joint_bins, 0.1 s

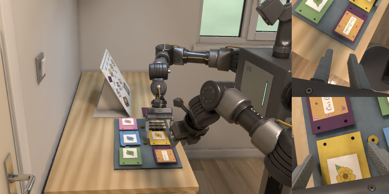R joints 88 35 -95 113 -53 0 -99, 488 -80 858, 4 53 -85, 100 -7 0, 93. L joints 88 51 -70 122 -71 10 -89, 482 180 976, 14 -55 -82, -97 -26 1, 28. Torso joints 656. Base. Camera 747 1015 1483, -16 -91 -37, -99 16 4

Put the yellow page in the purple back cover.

127 128 128 128 129 127 127 216 128 128 128 128 128 128 128 64 128 128 128 128
